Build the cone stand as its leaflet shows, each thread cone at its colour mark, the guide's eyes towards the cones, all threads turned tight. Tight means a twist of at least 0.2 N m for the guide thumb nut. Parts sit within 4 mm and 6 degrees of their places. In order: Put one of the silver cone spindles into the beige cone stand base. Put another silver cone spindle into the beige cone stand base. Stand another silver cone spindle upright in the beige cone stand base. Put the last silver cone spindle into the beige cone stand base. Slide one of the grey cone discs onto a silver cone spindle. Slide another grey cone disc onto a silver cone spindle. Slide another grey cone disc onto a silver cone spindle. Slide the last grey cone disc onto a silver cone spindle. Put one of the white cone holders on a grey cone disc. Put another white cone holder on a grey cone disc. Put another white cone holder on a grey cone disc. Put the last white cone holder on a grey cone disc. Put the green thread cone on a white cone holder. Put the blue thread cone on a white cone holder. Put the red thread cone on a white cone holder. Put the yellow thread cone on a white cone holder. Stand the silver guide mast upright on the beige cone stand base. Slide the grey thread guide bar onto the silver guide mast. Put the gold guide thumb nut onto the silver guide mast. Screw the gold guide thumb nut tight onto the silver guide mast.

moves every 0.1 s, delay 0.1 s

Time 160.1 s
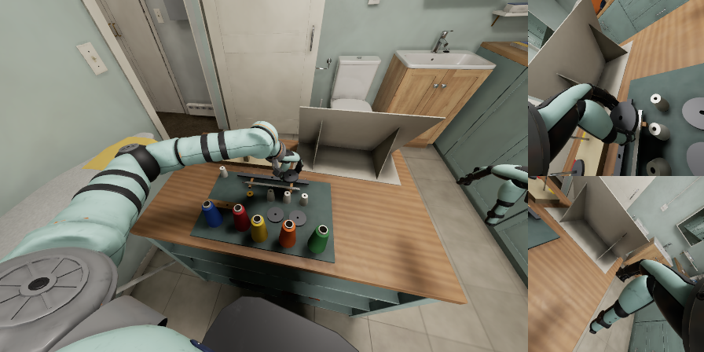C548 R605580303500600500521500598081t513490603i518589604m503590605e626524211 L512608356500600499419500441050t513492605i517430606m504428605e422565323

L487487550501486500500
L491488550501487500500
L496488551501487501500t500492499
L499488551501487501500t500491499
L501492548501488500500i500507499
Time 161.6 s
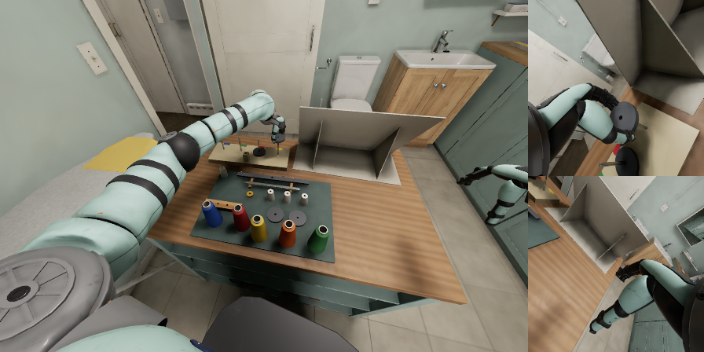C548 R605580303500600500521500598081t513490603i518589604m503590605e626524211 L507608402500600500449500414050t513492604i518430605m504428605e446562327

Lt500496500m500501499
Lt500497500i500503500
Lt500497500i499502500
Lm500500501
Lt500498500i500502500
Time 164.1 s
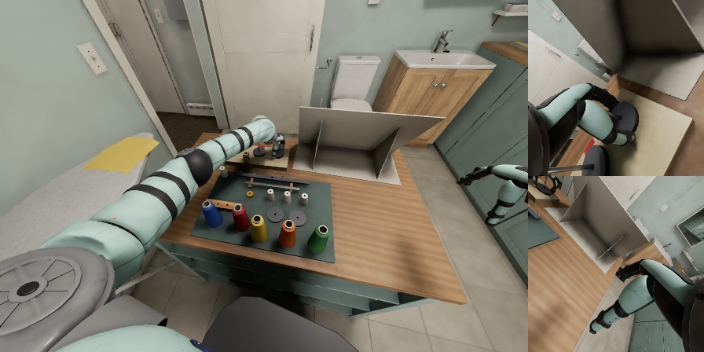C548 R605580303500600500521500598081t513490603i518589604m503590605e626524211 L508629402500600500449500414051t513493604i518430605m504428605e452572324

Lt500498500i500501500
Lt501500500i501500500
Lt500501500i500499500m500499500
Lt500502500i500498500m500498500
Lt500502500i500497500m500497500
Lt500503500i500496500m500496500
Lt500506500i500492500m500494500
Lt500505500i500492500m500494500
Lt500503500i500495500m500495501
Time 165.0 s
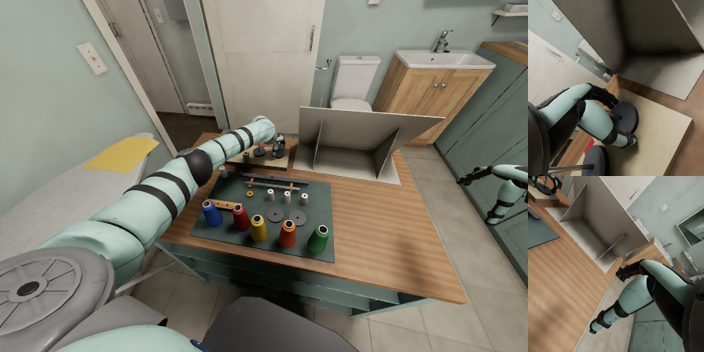C548 R605580303500600500521500598081t513490603i518589604m503590605e626524211 L508629402500600500449500414065t513499604i518421605m504422605e452572324

Li499500500m500496501
Li500502500
Lm499498500
L499491499
L499476499
L499461498m500502500
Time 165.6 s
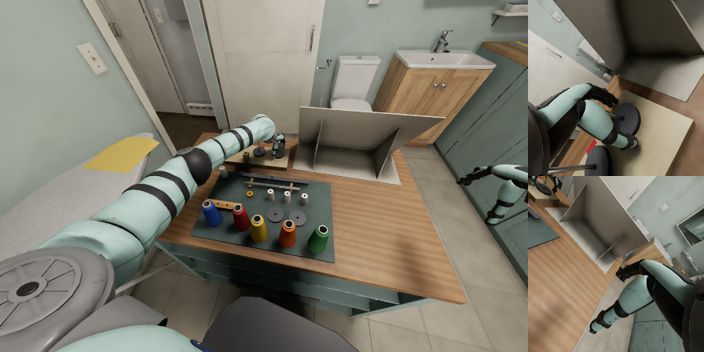C548 R605580303500600500521500598081t513490603i518589604m503590605e626524211 L508625402500600500449500414068t513500604i518422605m503418605e450570325

L498451498m500503500e491476507
L498450492499501500500e487476506
L498455481499503500500
L497472469500506500500
L495494457500509500500
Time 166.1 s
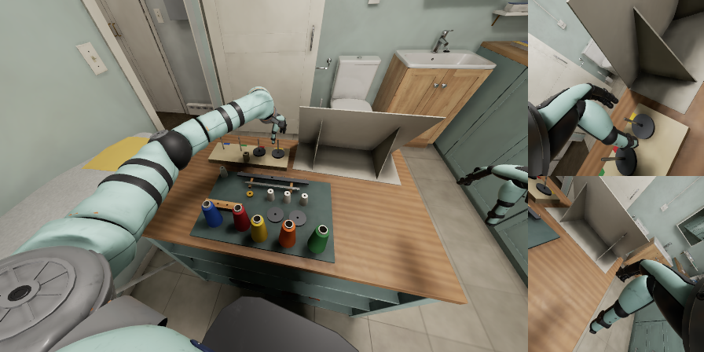C548 R605580303500600500521500598081t513490603i518589604m503590605e626524211 L507602395500600501445501417066t513500604i518422605m503421605e437561327

L494508450499510500500
L494512447498510500500
L495513447498511500500
L496514448499511500500
L496514448499511500500
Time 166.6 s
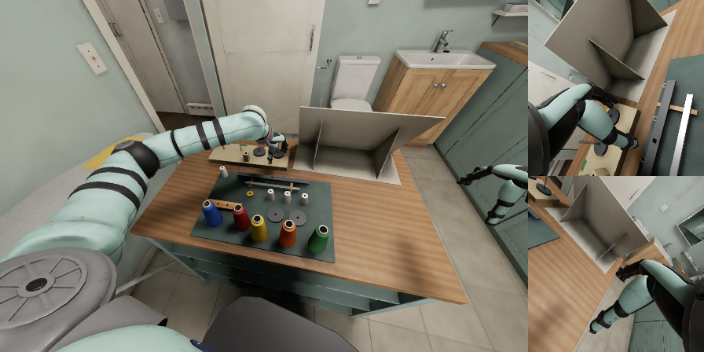C548 R605580303500600500521500598081t513490603i518589604m503590605e626524211 L505609367500600502430501429066t513500604i518422605m503421605e419565322

L496513447498511500500
L495513447498511500500
L495513447499510500500
L496515450499510500500
L496518453499510500500
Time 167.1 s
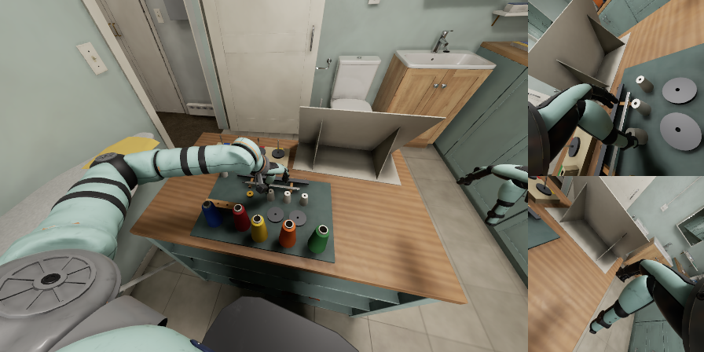C548 R605580303500600500521500598081t513490603i518589604m503590605e626524211 L503616339500600501417500444066t513500604i518422605m503421605e409569317

L497520463499508500500
L498523477
L499521489499502500500
L499514495
L499508498
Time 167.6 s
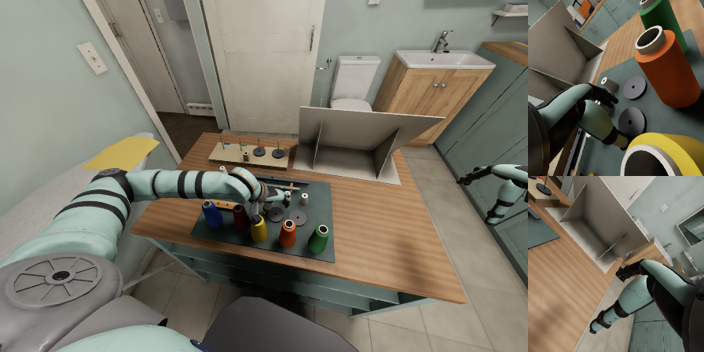C548 R605580303500600500521500598081t513490603i518589604m503590605e626524211 L502628327500600500413500451066t513500604i518422605m503421605e407577313

hold
hold
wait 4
L500499500
hold
hold
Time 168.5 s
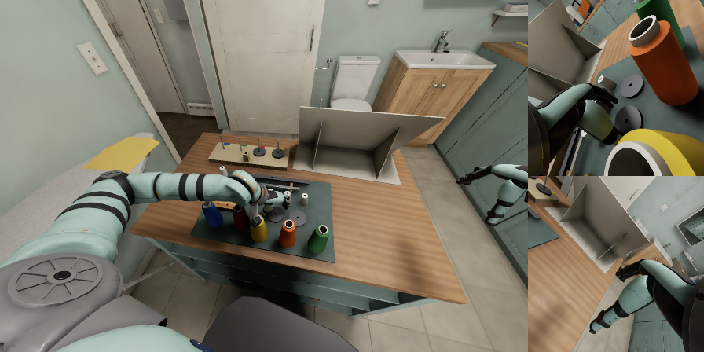C548 R605580303500600500521500598081t513490603i518589604m503590605e626524211 L502629327500600500413500451066t513500604i518422605m503421605e408577313

hold
L499504500
L499510500
L500510499
L500507499
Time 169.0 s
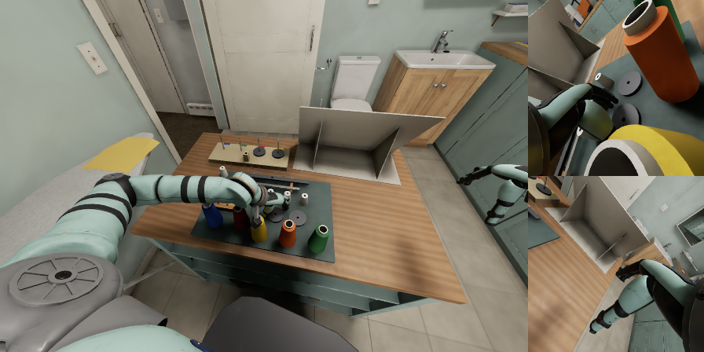C548 R605580303500600500521500598081t513490603i518589604m503590605e626524211 L502632328500600500413500451066t513500604i518422605m503421605e408580312

L499504499
hold
hold
Lt500496500i500502500m501503500
Lt500494500i500505500m501505500
Lt500494500
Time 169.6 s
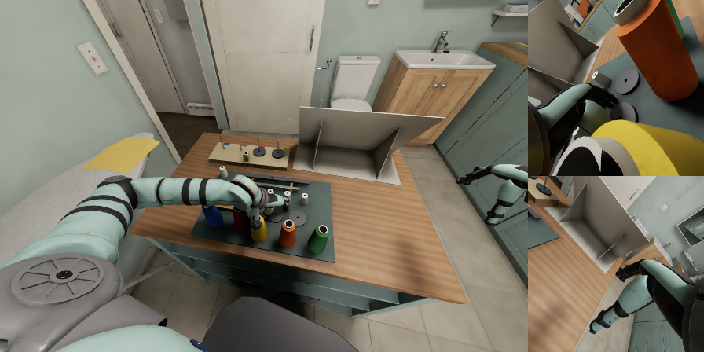C548 R605580303500600500521500598081t513490603i518589604m503590605e626524211 L502634328500600500413500451062t513497604i518424605m503421605e408580311

L499499499t500495500i500505500m500505500
Li500504500m500505500
Lm500505500
Li500501500m500501500
Lt500494500i500503500m500501500
Lt500490500i500506500m500502500
Lt500488500i500507500m500503500
Li500508500
Lt501490499i499510500m500504500
